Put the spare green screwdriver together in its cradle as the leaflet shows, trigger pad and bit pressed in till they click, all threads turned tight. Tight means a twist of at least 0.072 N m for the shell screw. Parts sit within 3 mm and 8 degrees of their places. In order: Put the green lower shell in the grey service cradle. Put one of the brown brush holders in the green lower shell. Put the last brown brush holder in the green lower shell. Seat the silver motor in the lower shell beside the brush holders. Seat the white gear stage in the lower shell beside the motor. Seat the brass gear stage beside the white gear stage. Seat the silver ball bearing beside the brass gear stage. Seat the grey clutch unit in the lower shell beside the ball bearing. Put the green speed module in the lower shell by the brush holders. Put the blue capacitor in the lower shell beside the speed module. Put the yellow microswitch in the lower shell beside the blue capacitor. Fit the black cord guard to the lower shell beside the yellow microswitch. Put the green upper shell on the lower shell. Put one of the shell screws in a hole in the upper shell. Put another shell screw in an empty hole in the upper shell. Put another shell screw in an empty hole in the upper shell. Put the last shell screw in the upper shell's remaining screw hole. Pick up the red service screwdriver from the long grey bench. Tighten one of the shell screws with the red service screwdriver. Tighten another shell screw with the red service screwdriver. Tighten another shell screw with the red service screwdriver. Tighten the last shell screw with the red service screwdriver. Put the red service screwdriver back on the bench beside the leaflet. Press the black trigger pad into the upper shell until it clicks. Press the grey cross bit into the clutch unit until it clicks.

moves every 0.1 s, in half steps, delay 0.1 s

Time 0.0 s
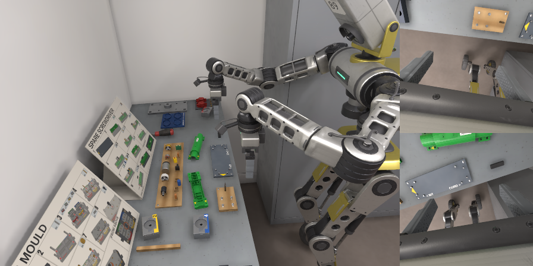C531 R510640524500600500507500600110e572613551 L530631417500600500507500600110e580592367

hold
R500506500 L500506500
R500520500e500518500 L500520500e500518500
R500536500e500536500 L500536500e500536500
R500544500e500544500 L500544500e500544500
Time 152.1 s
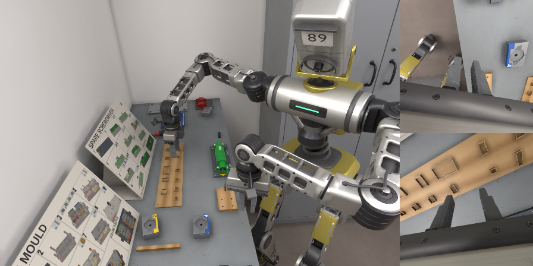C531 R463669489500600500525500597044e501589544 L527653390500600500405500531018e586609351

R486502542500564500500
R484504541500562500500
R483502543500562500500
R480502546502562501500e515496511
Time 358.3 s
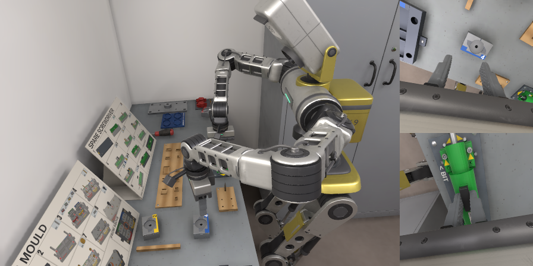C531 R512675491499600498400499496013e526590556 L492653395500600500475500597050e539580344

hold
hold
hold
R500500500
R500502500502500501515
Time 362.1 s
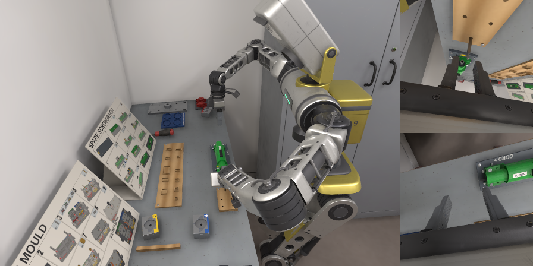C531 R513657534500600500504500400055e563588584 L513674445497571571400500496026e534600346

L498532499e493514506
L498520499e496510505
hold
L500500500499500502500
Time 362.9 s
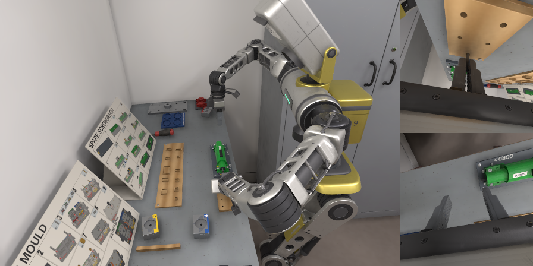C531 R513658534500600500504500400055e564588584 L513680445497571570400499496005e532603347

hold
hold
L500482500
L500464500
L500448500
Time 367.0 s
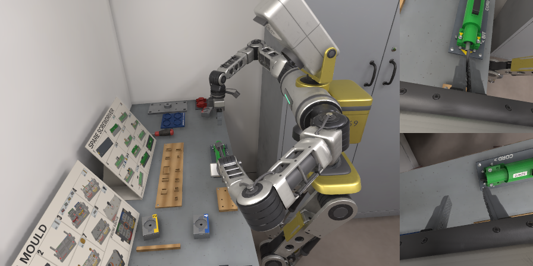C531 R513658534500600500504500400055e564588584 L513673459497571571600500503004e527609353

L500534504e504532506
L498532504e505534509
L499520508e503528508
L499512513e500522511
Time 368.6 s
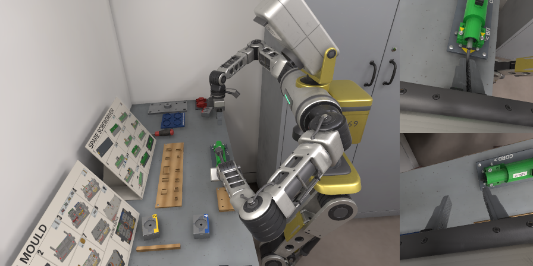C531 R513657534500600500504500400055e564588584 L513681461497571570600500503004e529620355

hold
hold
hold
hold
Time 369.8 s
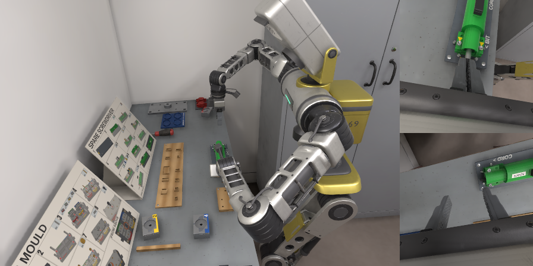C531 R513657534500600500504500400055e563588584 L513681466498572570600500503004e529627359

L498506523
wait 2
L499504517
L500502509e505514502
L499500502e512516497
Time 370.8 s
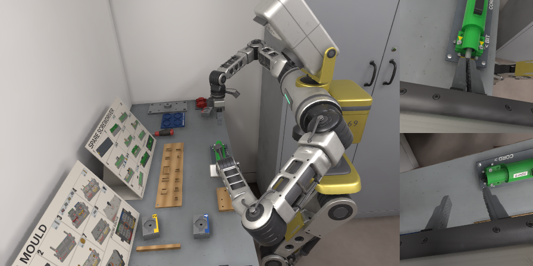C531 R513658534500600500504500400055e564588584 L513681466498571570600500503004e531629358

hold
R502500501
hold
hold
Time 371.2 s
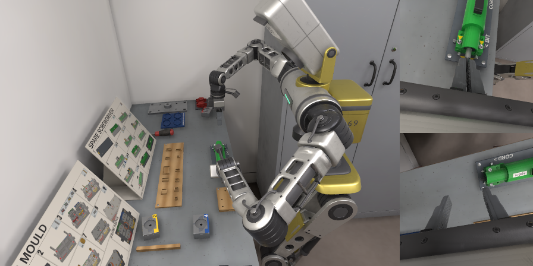C531 R513658534500600500504500400055e563588584 L513681466497571570600500503004e531629358

L500500509
L498502519
L498506523
L499506528
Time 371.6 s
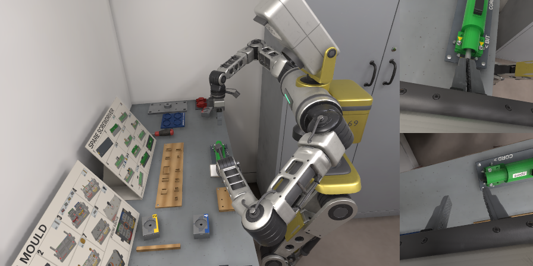C531 R513657534500600500504500400055e563588584 L513681466497572570600500503004e531630359

L499506528e496520520
hold
L499508528
hold
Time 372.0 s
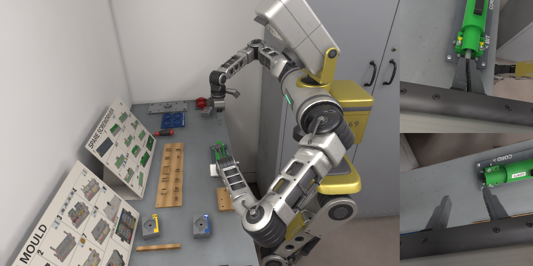C531 R513657534500600500504500400055e563588584 L513681466498572569600500503004e531631359

hold
L500506520
L500502511
L501500503
L502500496
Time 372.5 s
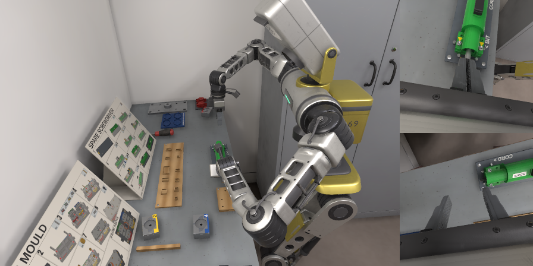C531 R513657534500600500504500400055e564588584 L513681466498572570600500503004e531631359

L500500496
R499500497 L500500496
hold
hold
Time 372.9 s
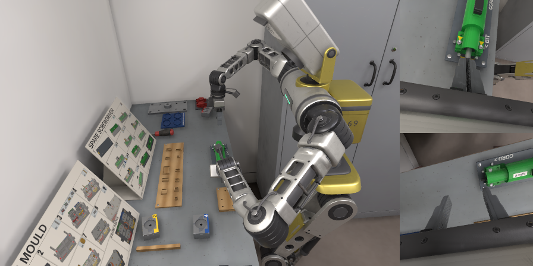C531 R513657534500600500504500400055e563588584 L513681466497571570600500503004e532630358

R501500503 L500500500
hold
hold
L499500497
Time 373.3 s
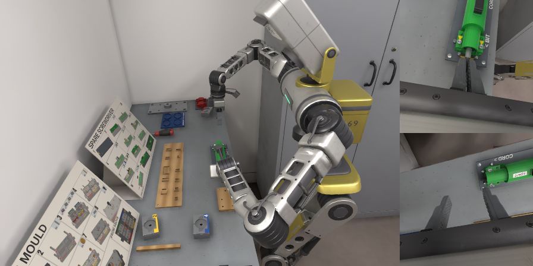C531 R513657534500600500504500400055e564588584 L513681465497571570600500503004e532630358

hold
L501500498
hold
hold
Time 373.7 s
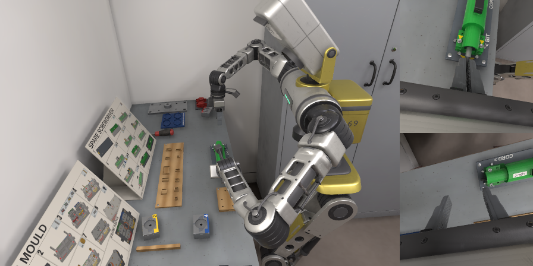C531 R513657534500600500504500400055e564588584 L513681465497571570600500503004e532630358

hold
L500500500500500500510
hold
hold
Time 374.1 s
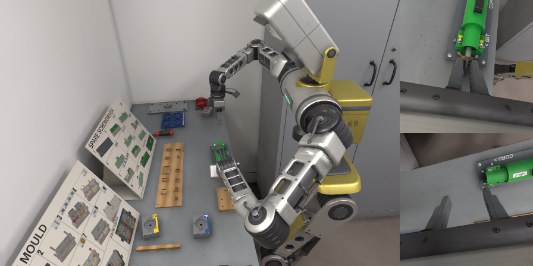C531 R513657534500600500504500400055e564588584 L513681465497571570600500503014e532630358

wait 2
L500500496
L501500494500500500486
L500500496
hold
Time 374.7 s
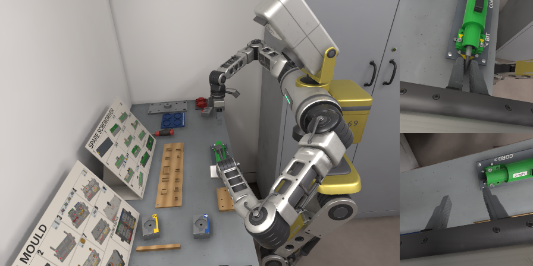C531 R513657534500600500504500400055e564588584 L513681464497571570600500503005e533630357

hold
hold
hold
L500500491
L501500483
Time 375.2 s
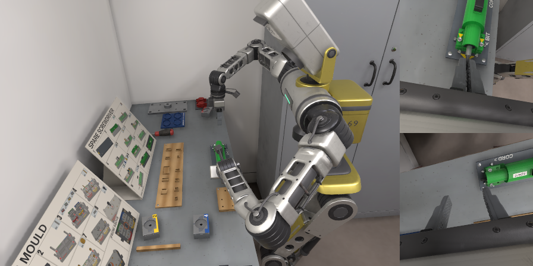C531 R513657534500600500504500400055e564588584 L513681464497571570600500503004e533630357

L501500478
L502500481
L501500494
L500500504
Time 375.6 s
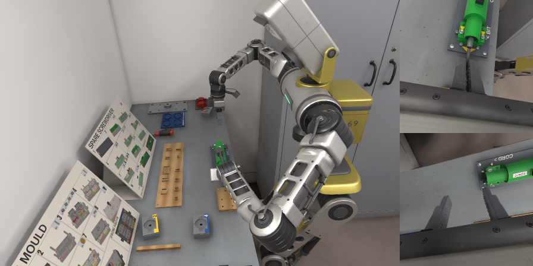C531 R513657534500600500504500400055e564588584 L513681460497571570600500503004e535629354

L500500511
L500500511
hold
hold
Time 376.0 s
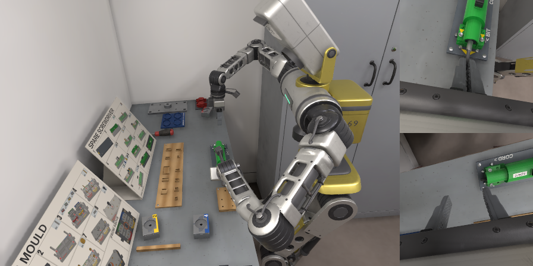C531 R513657534500600500504500400055e564588584 L513681462497571570600500503004e534629355

L500500500
hold
L501500503
L500500509
L499500517
L497502521
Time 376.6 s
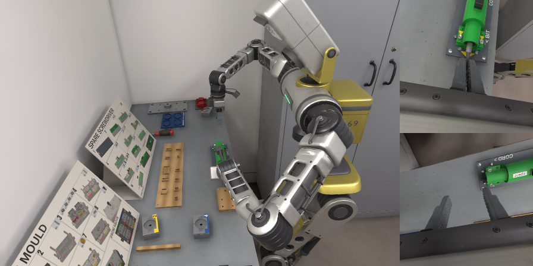C531 R513657534500600500504500400055e564588584 L513681463497571570600500503004e534630356

L497502521e486504518
L500504520
L498506523
L498506523
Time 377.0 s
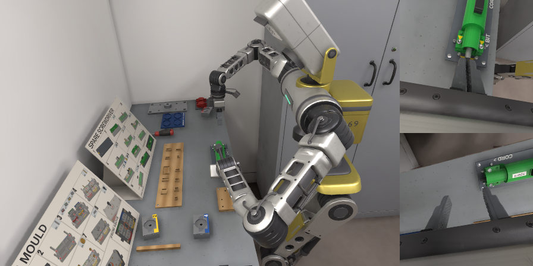C531 R513657534500600500504500400055e563588584 L513681466497572569600500503005e532631358

hold
hold
L499502513
L499500506
L500498500
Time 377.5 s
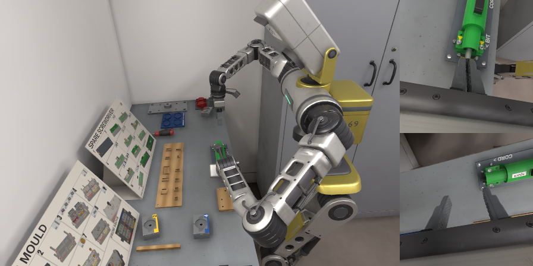C531 R513657534500600500504500400055e564588584 L513681466498572569600500503005e531631359

L500496496
L500496496
hold
hold
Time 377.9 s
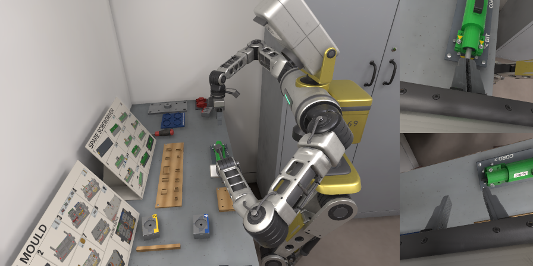C531 R513657534500600500504500400055e564588584 L513681466498572570600500503005e532631358

L498498499503498499519
hold
hold
L503500499500500500500
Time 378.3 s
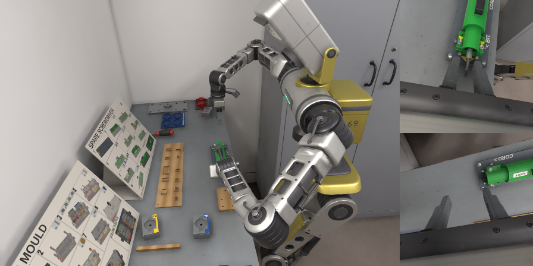C531 R513657534500600500504500400055e564588584 L513681465497571570600500504024e532631358

L503498499
L500484500
L499470502
L499464502
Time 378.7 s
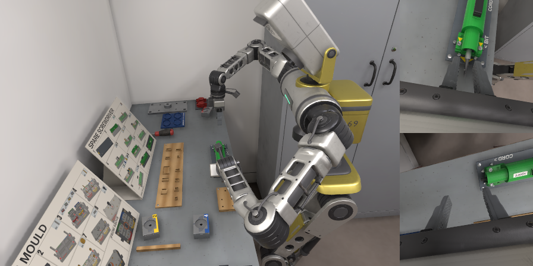C531 R513657534500600500504500400055e564588584 L513678465497571570600500504024e532630357

L500464500
L500478500e492484499
Le494488499
L500500500
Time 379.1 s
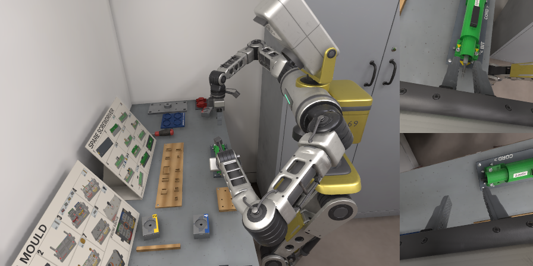C531 R513657534500600500504500400055e564588584 L513673465497571570600500504024e531627357

hold
L498498499
L493486490
L487472479
L480456467
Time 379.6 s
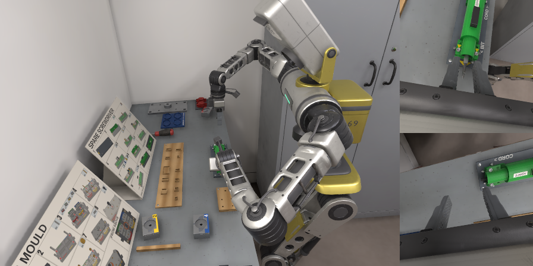C531 R513657534500600500504500400055e564588584 L512671465497571570600500504024e531626356

L475446458
L473440453
L474442454
L477450464
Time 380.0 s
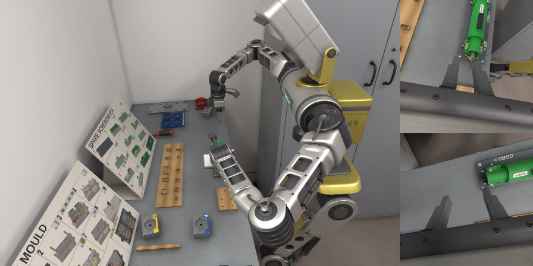C531 R513657534500600500504500400055e564588584 L507661456497571570600500504024e533619350

L482464472
L491482485
L497494497
hold
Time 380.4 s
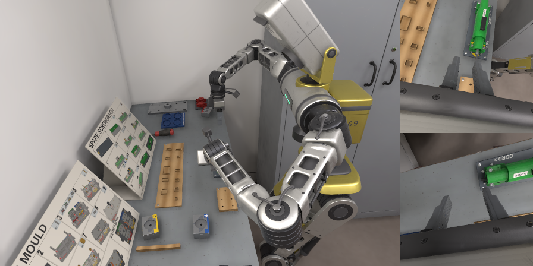C531 R513657534500600500504500400055e564588584 L503653450497571570600500504024e536614346

hold
hold
hold
hold
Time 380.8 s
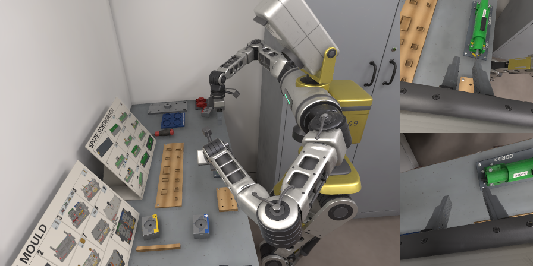C531 R513657534500600500504500400055e564588584 L503652450497571570600500504024e536614346

hold
hold
hold
hold
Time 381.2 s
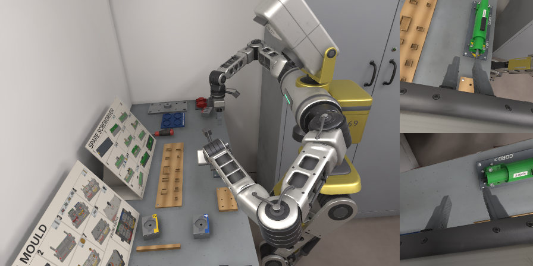C531 R513657534500600500504500400055e564588584 L503652450497571570600500504024e536614346

done
